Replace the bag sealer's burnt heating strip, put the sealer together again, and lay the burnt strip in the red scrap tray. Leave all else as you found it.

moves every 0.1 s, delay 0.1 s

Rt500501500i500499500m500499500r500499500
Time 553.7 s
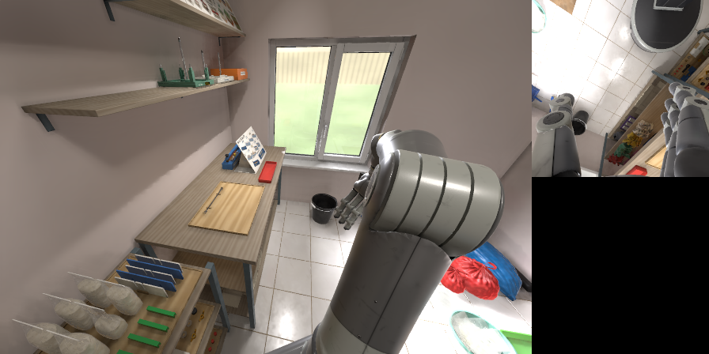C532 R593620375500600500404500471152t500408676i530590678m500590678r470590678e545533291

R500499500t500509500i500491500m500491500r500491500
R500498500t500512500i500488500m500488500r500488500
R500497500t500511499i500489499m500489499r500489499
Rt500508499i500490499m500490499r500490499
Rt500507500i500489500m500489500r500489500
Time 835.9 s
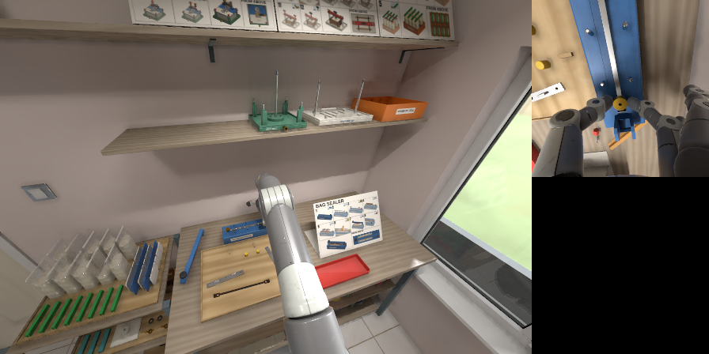C532 R497699444500600500492500600023t500475675i530609669m500522677r470610669e508589355

R500500500500482500500
R500499500500461500500m500498499
R501499500500451500500m500498499
R500500500500450500500t500498501i500506496m500502501r500504497
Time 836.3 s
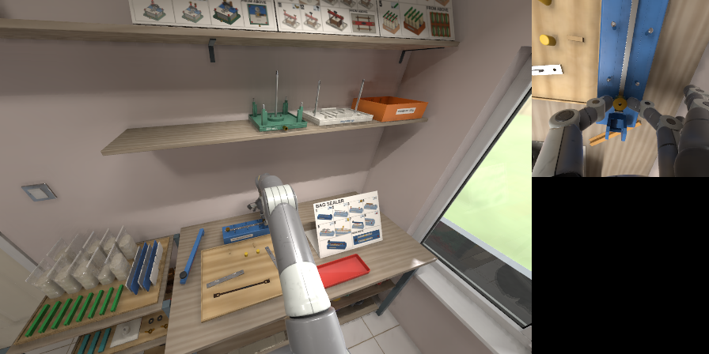C532 R497699445500600500454500589022t500476674i530609669m500521676r470610669e510589355

R500500500500464500500t500504499i500513490m500492498r500512491
R500500499500485500500t500512497i500506496m500482494r500505496
R500500500500512500500t500517494i500494504m500474489r500499501
R500500500500537500500i500492506r500494505
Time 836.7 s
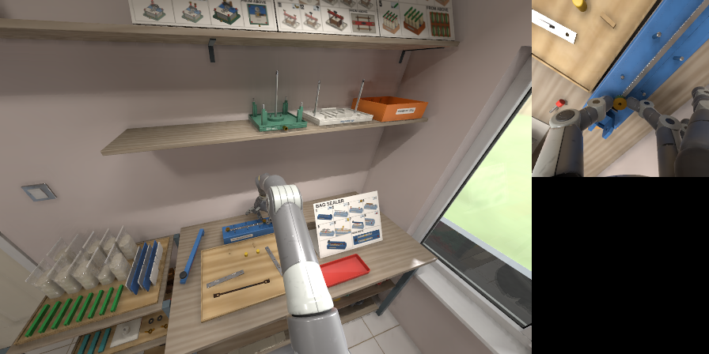C532 R497699444500600500423500564019t500477675i530617663m500520676r470617664e513589356

R500500500500549500500t500517494i500492505m500475489r500496503
R500500500500551500500i500492505m500476490r500496502
R500500499500552500500t500516494i500492505r500496502
R500500499500552500500i500492505r500497502
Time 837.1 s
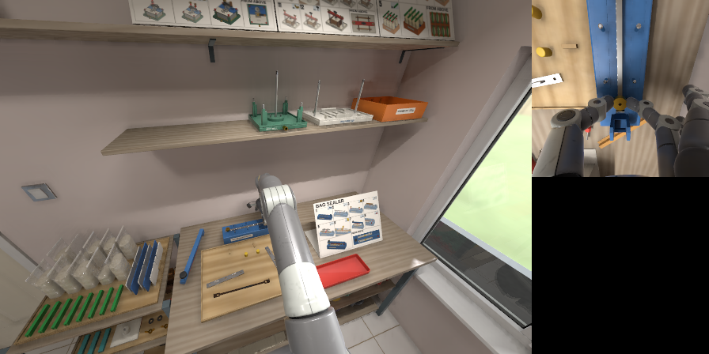C532 R497699445500600500487500599018t500477675i530606670m500519676r470609669e509589355

R500500500500540500500t500508498i500498501m500487496r500501500
R500500500500518500500t500499500i500505497m500499500r500502499
R500500499500491500500t500498500m500501500
R500500499500466500500
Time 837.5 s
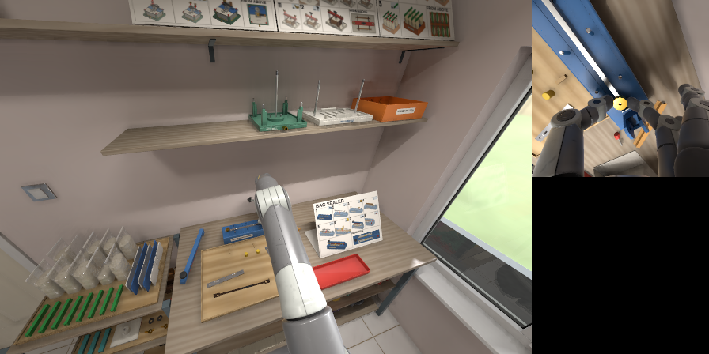C532 R497699445500600501531499595021t500476675i530604672m500521677r470610669e505590354

R500500500500452500500
R500500500500448500500t500501500
R500500500500448500500t500501500m500498499
R500500500500449500500
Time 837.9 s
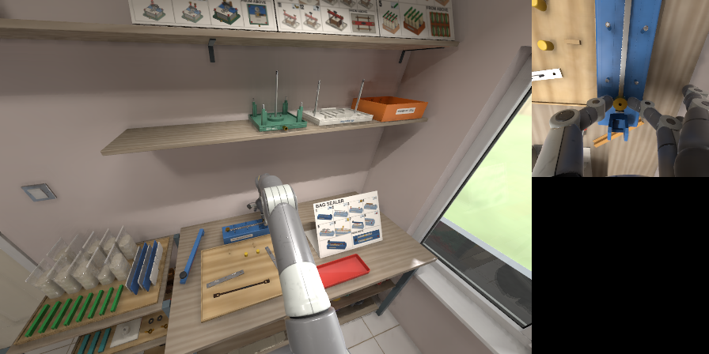C532 R497699444500600500459499591023t500476675i530607670m500522677r470610669e510589355

R501499500500458500500t500503500i500516488m500494499r500513490
R500499500500478500500t500510497i500510493m500484495r500508494
R500500500500503500500t500516494i500501500m500475490r500502498
R500500500500530500500i500492505r500494504
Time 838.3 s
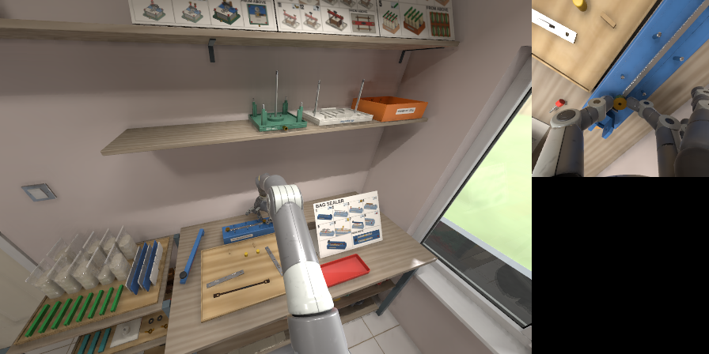C532 R497699444499600500422499562018t500477675i530617663m500519677r470619662e514589356

R500500500500547500500i500492505m500478491r500492506
R500500499499552500500t500513495i500492505m500480492r500492505e483502497
R500500499499552500500t500512496i500492505m500482493r500492505
R500500499500552500500t500511496i500492505m500482493r500492505
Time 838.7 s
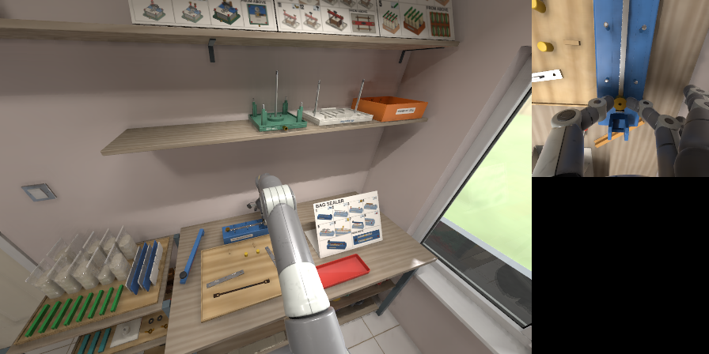C532 R497699444500600500480500598017t500478675i530607670m500519677r470609669e509589355

R500499499500546500500t500507498i500496502m500488496r500497502
R500500499500526500500t500502499i500503498m500497499r500502499
R499500499500500500500t500499500i500506496m500501500r500505497
R500500499500472500500t500498500i500505497m500501500
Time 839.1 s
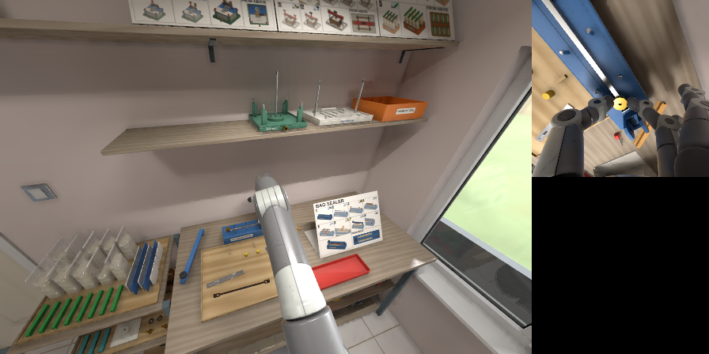C532 R498699444500600500532500595019t500477675i530604672m500520677r470606671e504590354

R500500500500454500500
R500500500500449500500
R500500500500448500500
R500500500500449500500
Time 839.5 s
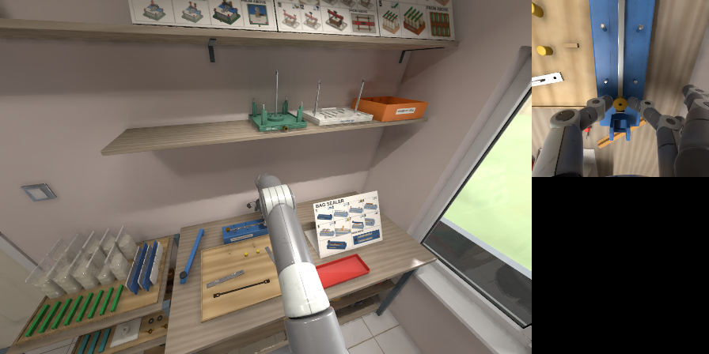C532 R497699444499600500465500594023t500476675i530607670m500522677r470609669e508589355

R500500500500453500500t500502501i500517487m500498501r500516488
R501500500500472500500t500504499i500515489m500492498r500513490
R500499500500495500500t500512496i500506497m500481493r500504497
R500500500500522500500t500516494i500494504m500475489r500493505
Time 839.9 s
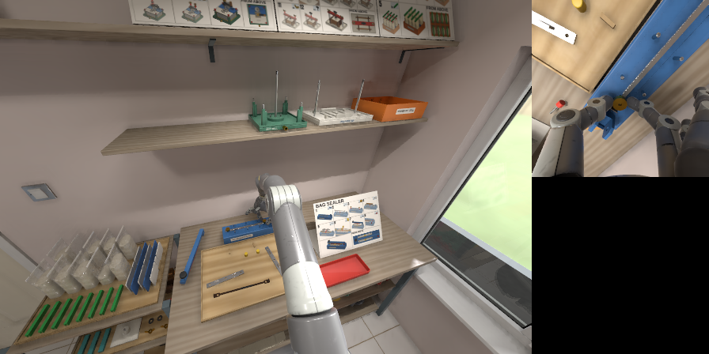C532 R497699444499600500421499562021t500476675i530620660m500520678r470620661e513589356

R501500500500544500500t500514495m500479491
R501499500500551500500i500492506m500481492r500492506
R501499500500552500500t500511496i500497502m500483493r500492505
R501499500500552500500t500510497m500484494r500492505
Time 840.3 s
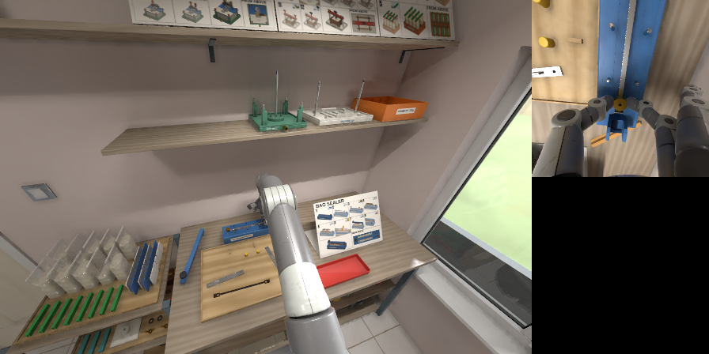C532 R497699444499600500474499597019t500477675i530608670m500519677r470611667e509589355

R501499500499550500500t500508498i500501499m500487496
R500499499499532500500t500503499i500502499m500495498r500501499
R500500499500508500500t500499500m500500499r500505497
R500500499500480500500t500498500m500501500
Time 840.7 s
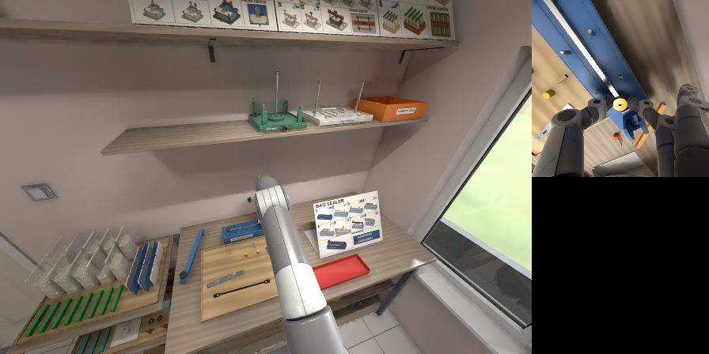C532 R497699444499600500532500595020t500477675i530605672m500521678r470606670e505590354

R501500499500458500500m500501500
R500500500501450500500
R500499500501449500500t500500499
R500499500500449499500
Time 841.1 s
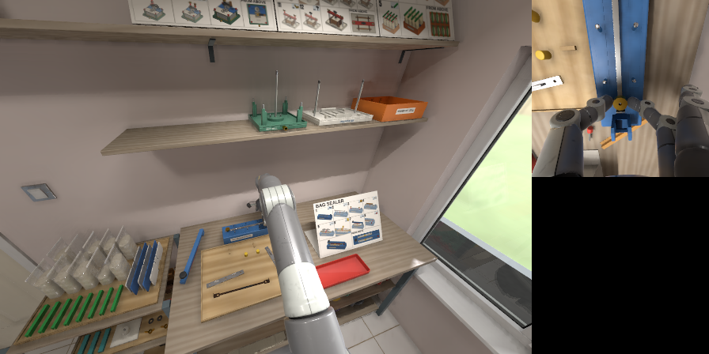C532 R497699444499600501471499596024t500475675i530607671m500522678r470610668e508589355

R500500500500449499500t500500501i500508494m500501500r500512491
R500500500500465500500t500502500i500517486m500494498r500513490
R500500500t500510497i500513490m500483494r500505496
R500500500500515500500t500517494i500506495m500474489r500495504
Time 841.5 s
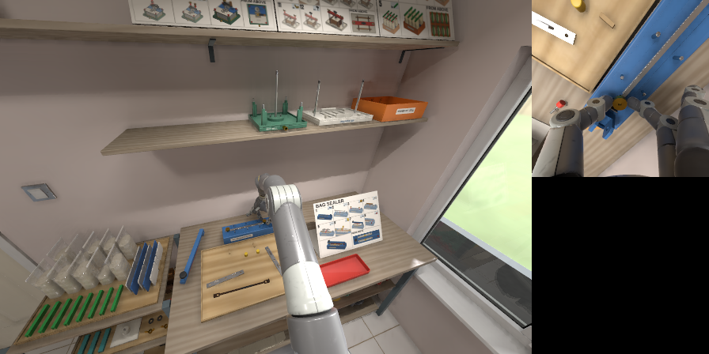C532 R497699444500600500421499561021t500476675i530613666m500520677r470621660e513589356

R500500500500539500500t500516494i500498501m500475489r500492506
R500500500500550500500i500495503m500477491r500492506
R500500499499552500500t500513495i500497502m500479492r500492505
R500499499499552500500t500512496m500481493r500492505
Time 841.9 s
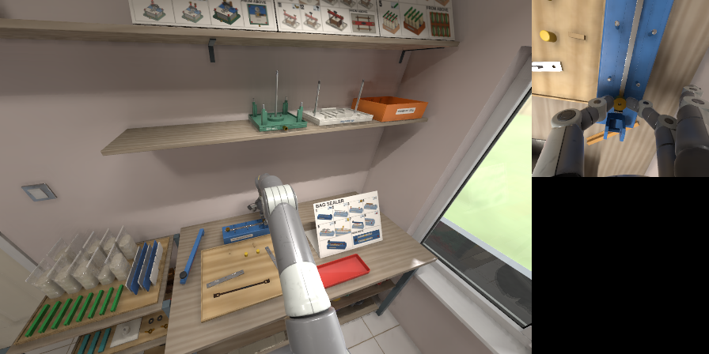C532 R497699445500600500469500595017t500478675i530607671m500518677r470612667e510589355

R500500499500552500500t500510496i500502499m500482493r500492505
R500500499500539500500t500509497m500484494r500492505
R500500499500517500500m500485494r500492505
Rt500508498i500501499m500485495r500494503
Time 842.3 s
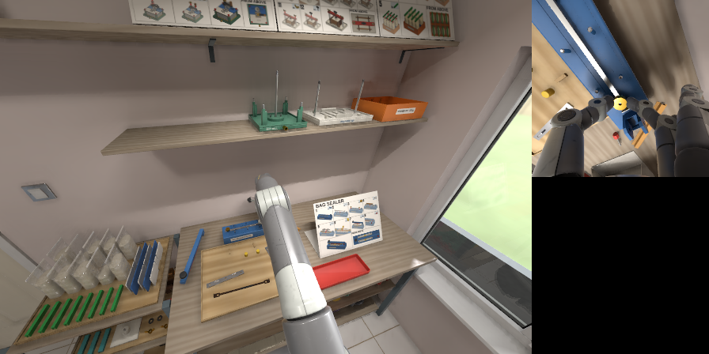C532 R498699445500600500533500594018t500478675i530607671m500519677r470603673e505590354

Rm500486495
Rm500487495
Rt500503499m500493498r500501500
R500500499500499500500t500500499m500499500
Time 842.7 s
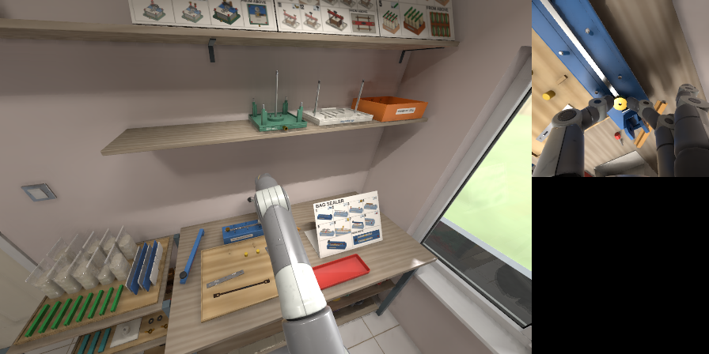C532 R497699445500600500534500594018t500478675i530603673m500519677r470598675e505590354

R500500499500485500500t500498500m500501500
R500500500500463500500t500498500m500501500
R500500500500451500500
R500500500500449500500
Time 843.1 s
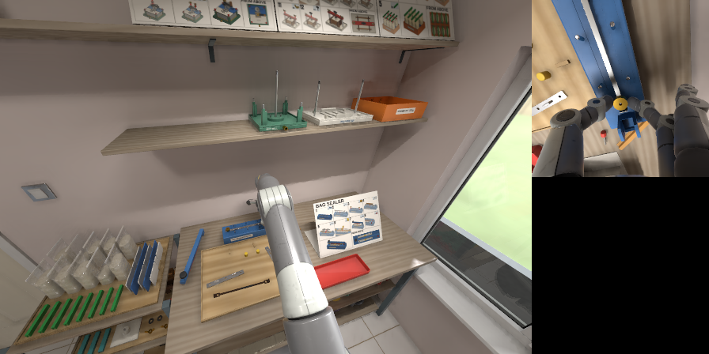C532 R497699444500600500496500600023t500476675i530603673m500522678r470599675e506589355

R500500500500449500500m500499499
R500500500500449500500
R501500500500459500500i500522484m500499500r500525482
R500499500500481500500t500507498i500520485m500489497r500522485
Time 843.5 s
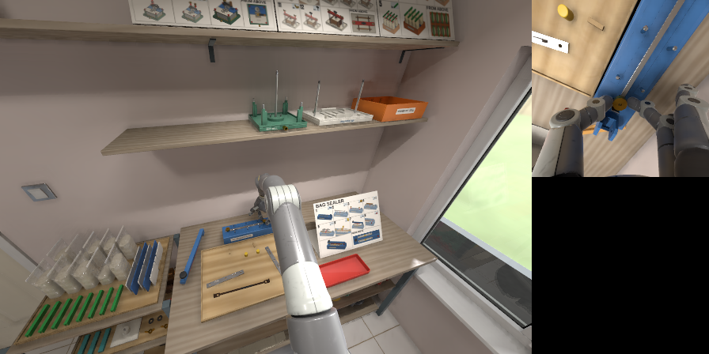C532 R497699444500600500427500569023t500475675i530604673m500522677r470600675e512589356

R500499500500507500500t500514495i500512491m500479492r500511493
R500500500500532500500t500518493i500499501m500473488r500493505
R500500500500547500500t500516494i500494505m500476489r500492506
R500499500500552500500t500515495i500494505m500477491r500492505
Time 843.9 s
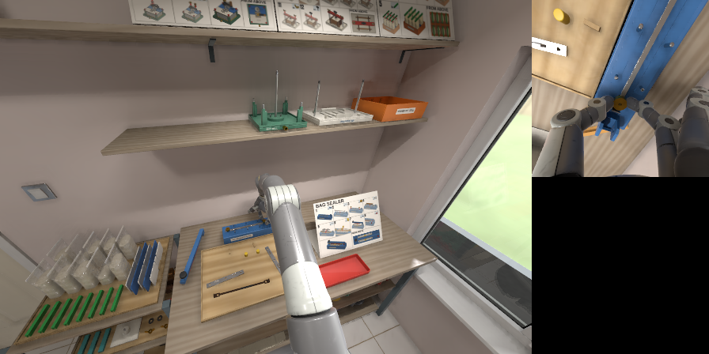C532 R497699444500600500454500589018t500477675i530615665m500519677r470612667e511589355

R500499500500552500500t500513496i500494504m500479492r500492505
R500500500500552500500m500480492r500492505
R500500499500544500500t500508498i500501500m500488496r500497502
R500500499500522500500t500501499i500506496m500498499r500504498
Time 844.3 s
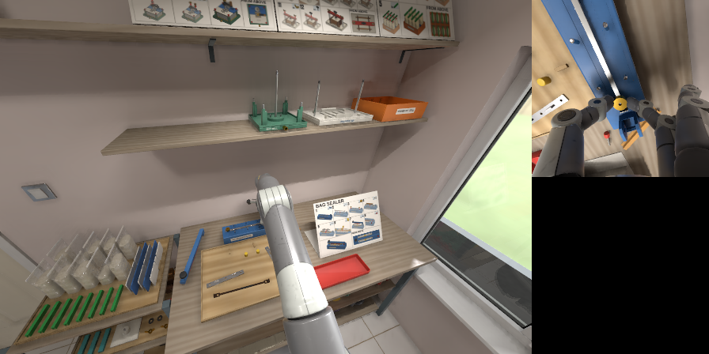C532 R497699445500600500522500598018t500477675i530606672m500519677r470604672e506590355

R500500500500497500500t500499500m500501500r500506496
R500500500500471500500t500498500
R500500500500453500500
R500500500500448500500
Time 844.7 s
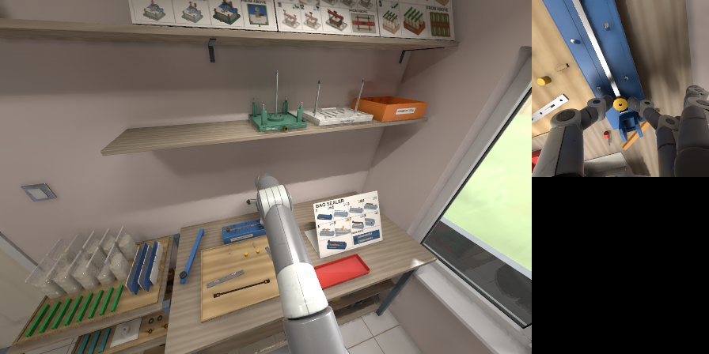C532 R497699444500600500503500600022t500476675i530612667m500521678r470609669e506589354

R500500500500449500500m500500499
R500499500500450500500
R501499500500454500500t500502500i500512490m500496499r500514489
R501500500500473500500t500510497i500509493m500485495r500509494
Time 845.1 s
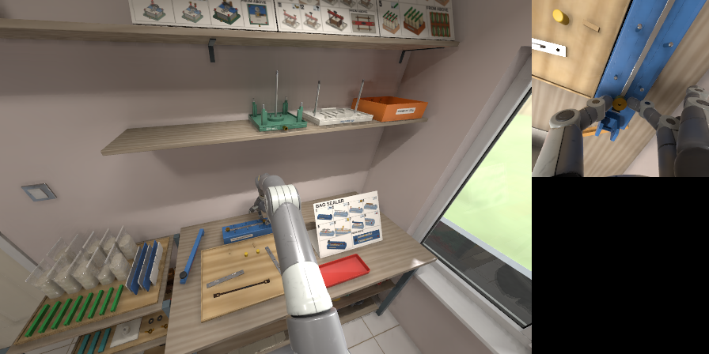C532 R497699444500600500431500572023t500475675i530613667m500521677r470610668e512589356

R500500500500498500500t500516494i500503498m500476490r500499501
R500500499500525500500t500517493i500495504m500474489
R500500499500545500500t500514495i500492506m500478492r500492506
R500500499499552500500t500514495i500492506m500477491r500492505
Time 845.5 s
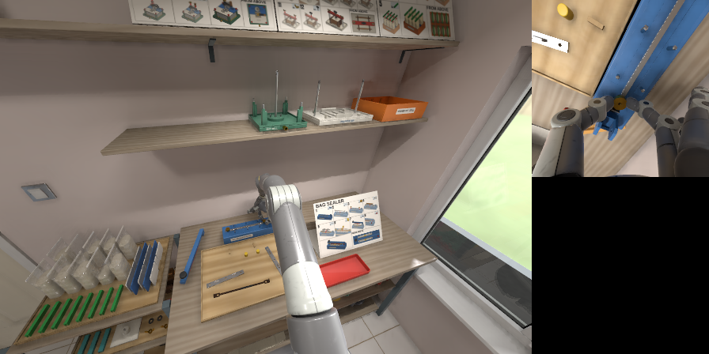C532 R497699444500600501440499580017t500478675i530616664m500518676r470613666e513589355

R500500499499552500500t500513496i500494504m500479492r500492505
R500500499500553500500t500512496i500495504m500480492r500493504e483502497
R499500499500550500500t500509497i500498502m500485495
R499500499500530500500t500503499i500501499m500495499r500501499
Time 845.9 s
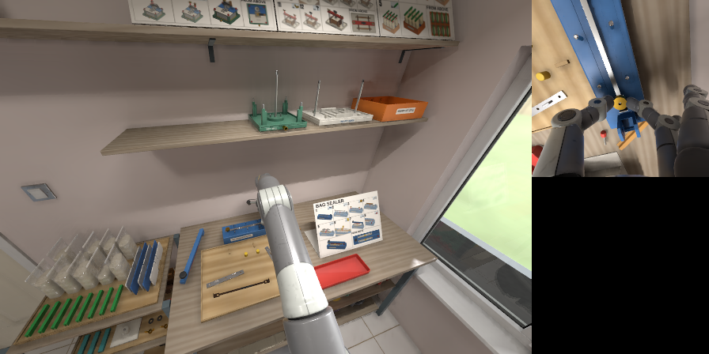C532 R497699445500600500516500599018t500478675i530609670m500519677r470605672e506589354

R499500499500505500500t500499500i500503498m500501500r500504498
R499500500500478500500t500498500m500501500
R500501500500457500500i500504497
R500500500500449500500
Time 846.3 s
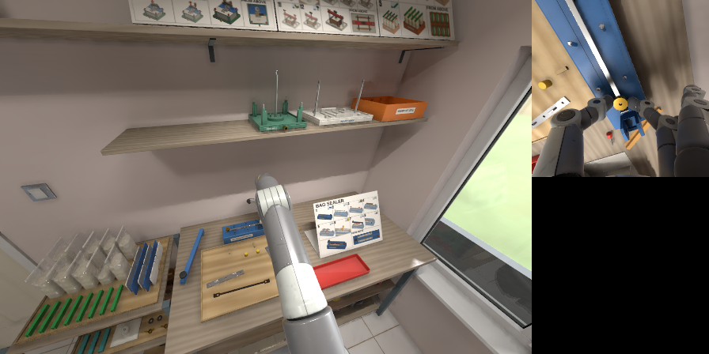C532 R497699445500600500509500600022t500476675i530610669m500522678r470608670e505589354

R501499500500449500500m500499499
R500499500500449500500
R500500500500450500500t500501501i500512491m500499501r500516487
R501500500500467500500t500503499i500512490m500494498r500515488
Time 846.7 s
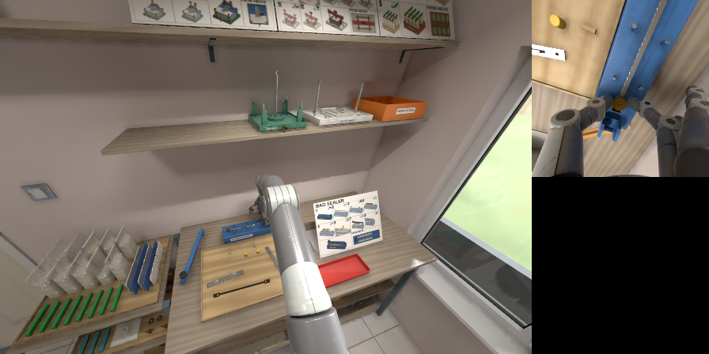C532 R497699444500600500434500576023t500475675i530612668m500521677r470609669e511589355

R500500500500491500500t500511496i500505496m500483494r500506495
R500500500500518500500t500517493i500497502m500475489r500492506
R500500500500540500500t500515494i500495504m500477490r500492506
R500499500500550500500t500515495i500495504m500478491r500492506
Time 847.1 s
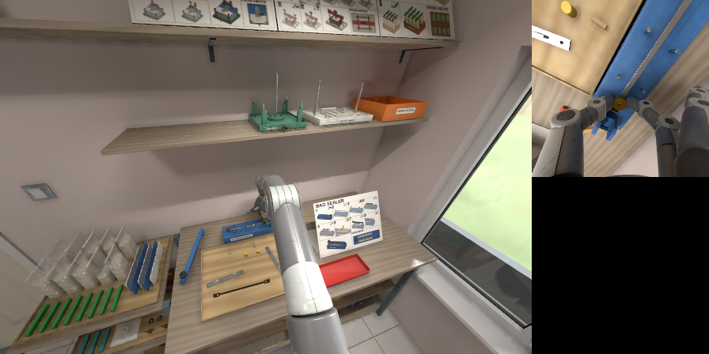C532 R497699444499600500436499576018t500477675i530614666m500519677r470616664e512589355

R500499500500552500500t500514496i500496502m500479492r500492505
R500500500499552500500i500497502m500480492r500492505
R500500499499552500500t500512496m500482493r500493504
R500500499500536500500t500505498i500501500m500491497r500500501
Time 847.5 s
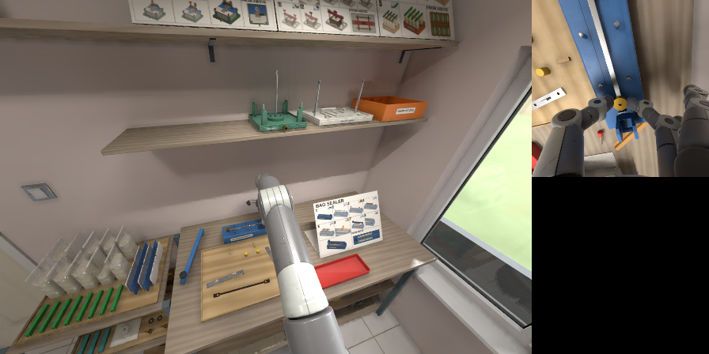C532 R497699445500600500511500599018t500477675i530609669m500519677r470606670e507590355

Rt500499500i500501499m500499500r500505497
R500500499500486500500t500498500m500501500
R500500500500462500500
R500500500500450500500
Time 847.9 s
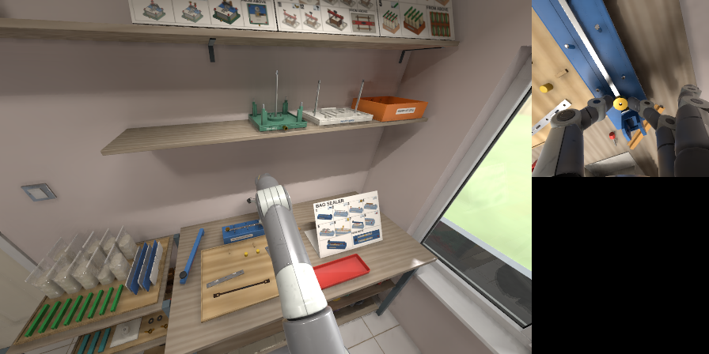C532 R497699444500600500515500599022t500476675i530606671m500521678r470610668e505590354

R500500500500448500500
R500500500500449500500m500499499
R500500500501449500500
R501499500501461500500t500505499i500518486m500492498r500512491
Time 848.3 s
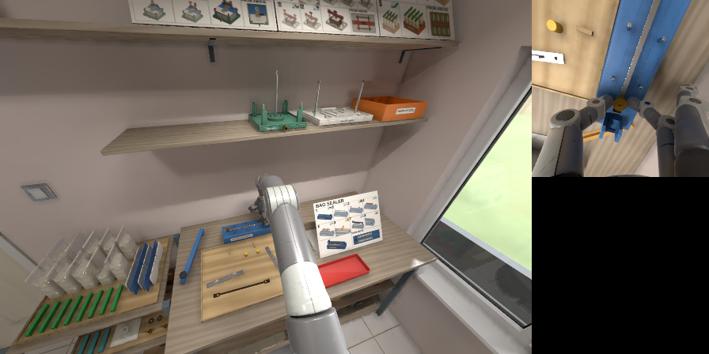C532 R497699444500600500431499573022t500475675i530605672m500521677r470611668e512589355

R500499500500483500500t500512496i500515489m500482494r500506496
R500500500500510500500t500518493i500508494m500473489r500496503
R500500500500535500500t500514495i500499501m500478491r500492506
R500499500499536500500t500511496i500495503m500484494r500492505
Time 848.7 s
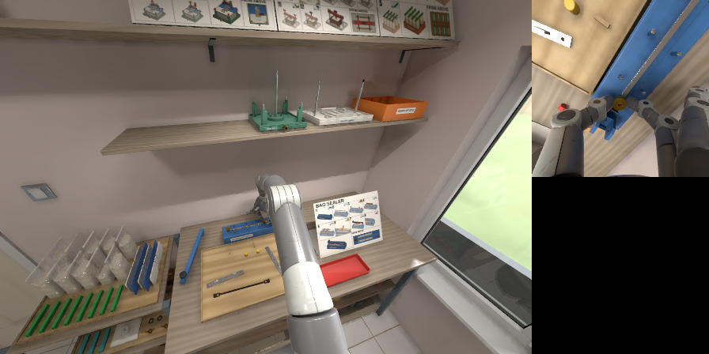C532 R497699444500600501432499573017t500478675i530614666m500518677r470614666e513589355

R500499500499518500500i500496502m500483494r500492505
Rt500512496i500497502m500482493r500492505
Rt500510497i500493504m500485495r500492505
Rt500505499i500492505m500492498r500492504
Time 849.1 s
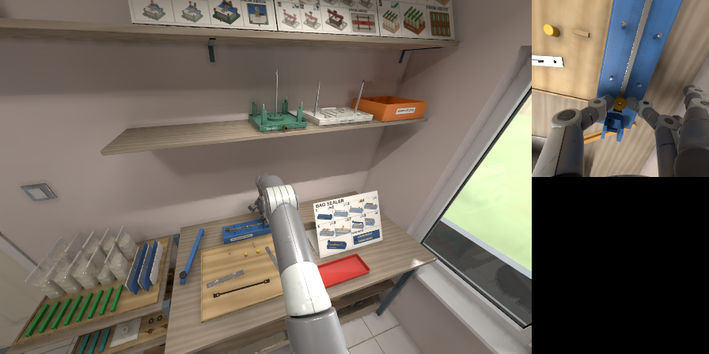C532 R497699445500600500452500588018t500477675i530609669m500519677r470604672e511589355

R500500499500512500500t500503499i500495503m500494498r500495502
R500500499500533500500i500497501m500495498
R500500499500547500500i500499500m500494498
R500500499500552500500t500504499i500499500m500492498r500499500
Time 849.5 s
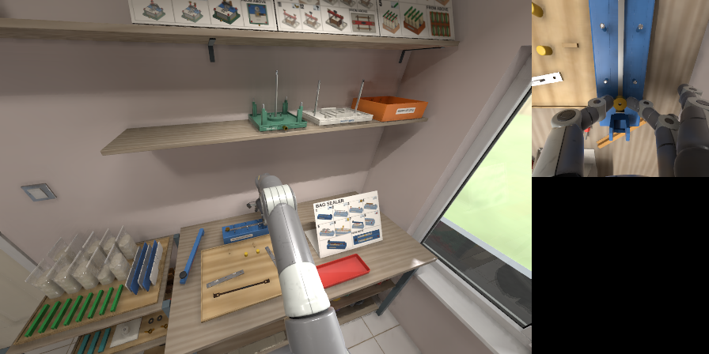C532 R497699444500600500484500599019t500477675i530601674m500520677r470598675e509589355

R500500500500543500500t500502500m500496499
R500500500500521500500t500499500m500499500r500501500
R501500499500494500500t500498500i500501500m500501500r500501500
R500501499500468500500t500497500m500502500
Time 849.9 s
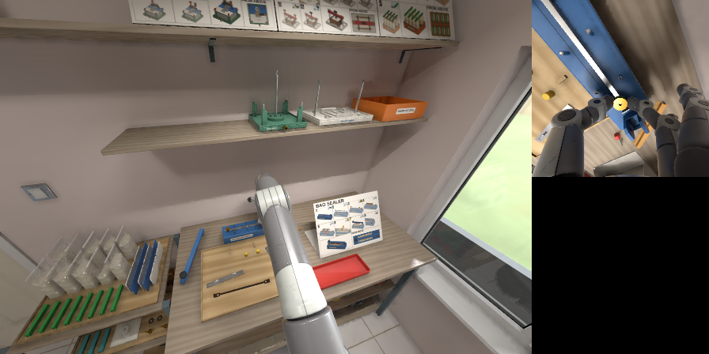C532 R497699445500600501531500595021t500477675i530601674m500521678r470598675e505590354

R500500500500452500500t500498500
R500500500500448500500t500499500
R500500500500449500500
R500500500500449500500i500510494m500501500r500512493
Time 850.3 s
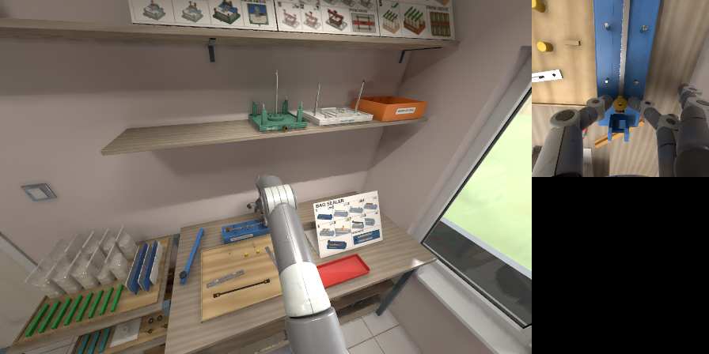C532 R497699444499600500452500588024t500475675i530602673m500522678r470598675e511589355

R501499500500456500500i500523483m500499500r500527482
R500499500500477500500t500505499i500518487m500492498r500522485
R500500500500501500500t500511496i500505496m500482493r500507495
R500501500500527500500t500517494i500493505m500474489r500494505
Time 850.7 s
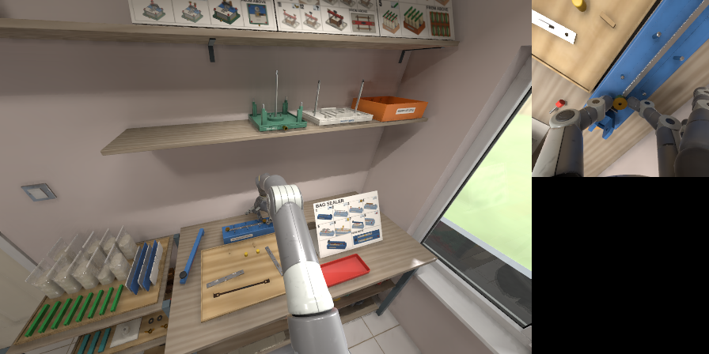C532 R497699444499600500422499562021t500476675i530621660m500520678r470620661e514589356

R500500500500546500500t500515494m500477490r500492506
R500499500500551500500t500515495i500492506m500478491r500492506
R500500500500552500500t500514495i500492505r500492505
R500500499499553500500t500513495i500492505m500480492r500492505
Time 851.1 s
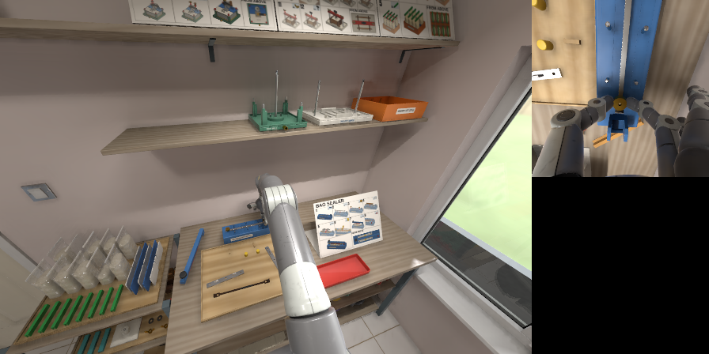C532 R497699445500600500478499598018t500477675i530612667m500519677r470612667e510589355

R500499499499548500500t500509497i500496503m500486495r500496503
R500500499500527500500t500502499i500503498m500495498r500502499
R500500499500502500500t500499500i500505497m500501500r500505497
R500500500500475500500t500498500
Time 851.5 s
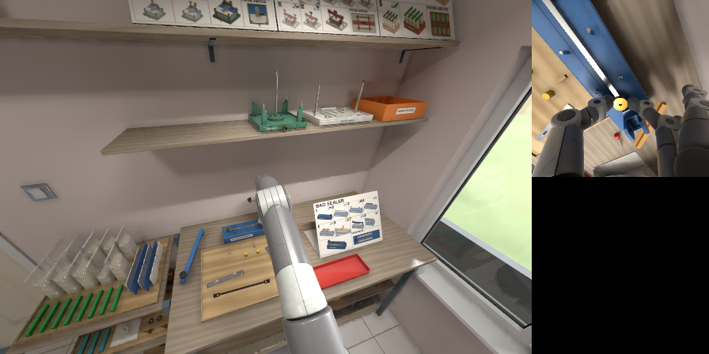C532 R497699444500600500530500595021t500477675i530609669m500521677r470609669e506590355

R500500500500455500500
R500499500501449500500r500501499
R500499500501449500500
R500500500500449500500t500501500
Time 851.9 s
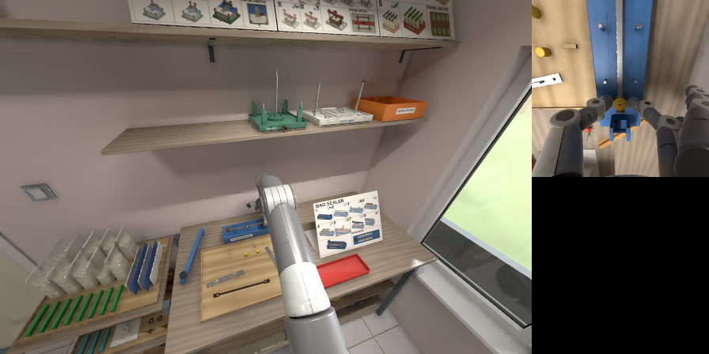C532 R497699444500600501467499594023t500475675i530611668m500521677r470611668e509589355

R501500500500452500500t500500501i500513489m500498500r500513489
R500500500500470500500t500507498i500509493m500488496r500509493
R500500500500493500500t500514495i500499500m500478491r500499500
R500500500500520500500t500517494i500492506m500474489r500492506
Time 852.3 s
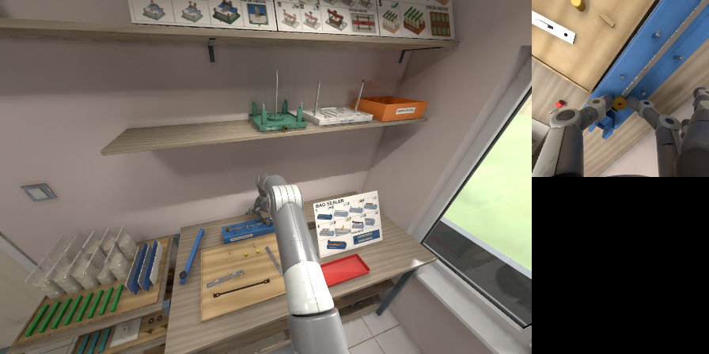C532 R497699445499600500421499562019t500476675i530620661m500519677r470620661e514589356

R500499499500542500500t500513496m500480492
R500499499499550500500t500514495i500492505m500478491r500492505
R500500499499551500500t500512496i500492505m500480492r500492505e483502497
R500500499500553500500t500510496i500492505m500482493r500492505
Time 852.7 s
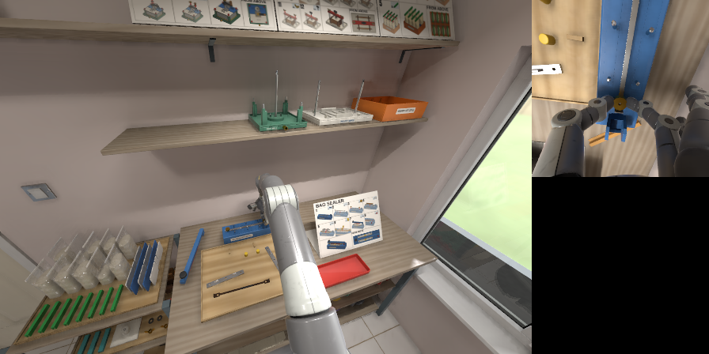C532 R497699444499600500472500596017t500478675i530609668m500519677r470609668e511589355

R499499499500552500500t500508497i500494504m500485495r500494504
R499499499500534500500t500504499i500500499m500494498r500500499
Rt500499500i500505497m500500499r500505497
R499500499500483500500t500498500m500501500
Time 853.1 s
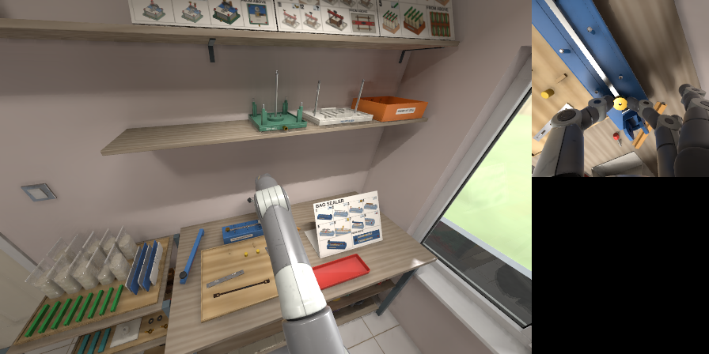C532 R497699444500600500532500595019t500478675i530604671m500520677r470604671e504590354

R500500500500460500500t500498500m500501500
R500500500500450500500
R500500500500448500500m500499499
R500500500500449500500
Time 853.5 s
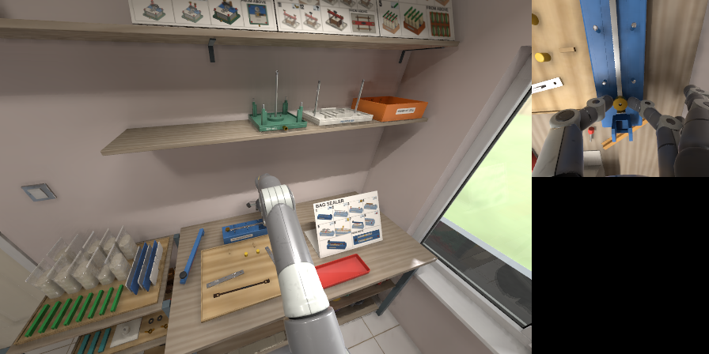C532 R497699444500600500472500596023t500475675i530609669m500522678r470609669e508589355

R501500500500450500500t500499501i500507495m500501501r500507495
R501499500500464500500t500502500i500515489m500497500r500515489
R500499500500485500500t500509497i500509494m500486495r500509494
R500500500500512500500t500517494i500496503m500475489r500496503
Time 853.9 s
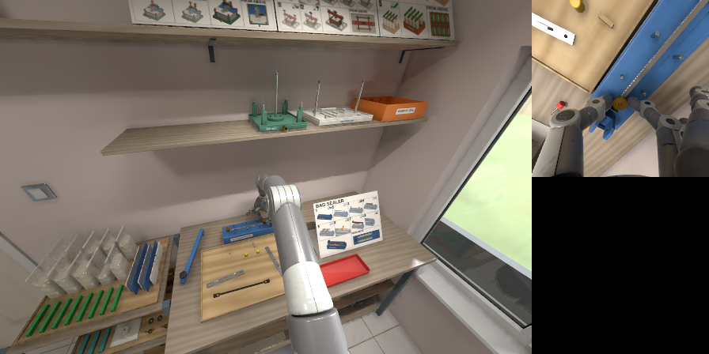C532 R497699444499600500421499562022t500475676i530619662m500521678r470619662e513589356

R500500500500537500500t500517493i500492506m500475489r500492506
R500500500500549500500t500516494i500492506m500477490r500492506
R500500500500552500500i500492505m500478491r500492505
R500499500500552500500t500514495i500492505m500479492r500492505
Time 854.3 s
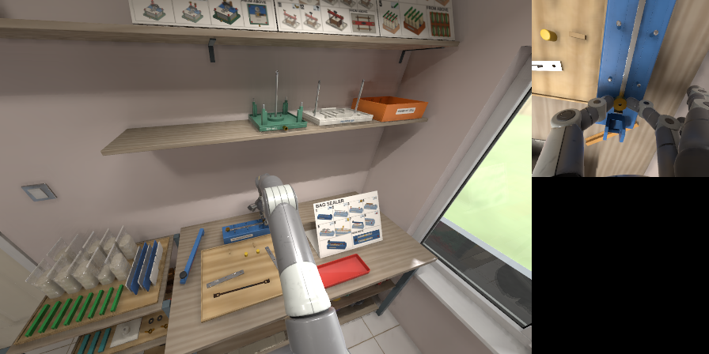C532 R497699444500600500467499594018t500477675i530612667m500519677r470612667e510589355

R500499500499552500500i500492505r500492505
R500499500499540500500t500507498i500499501m500489496r500499501
R500500499500518500500t500499500i500505497m500499500r500505497
R500500499501491500500t500498500m500501500
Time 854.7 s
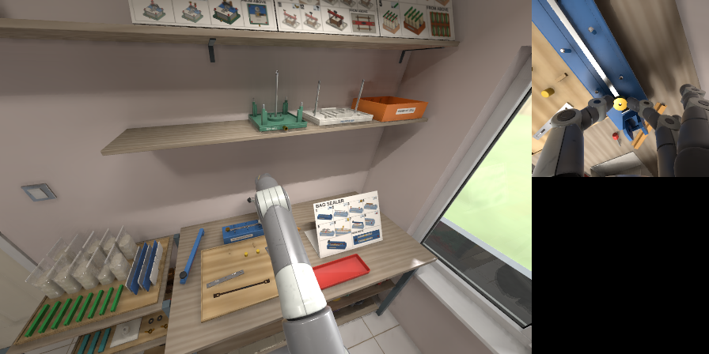C532 R497699444500600500533500594020t500477675i530606671m500520677r470606671e505590354

R500500499500466500500
R500500500500452500500
R500500500500448500500t500501500
R500499500500449500500t500501500
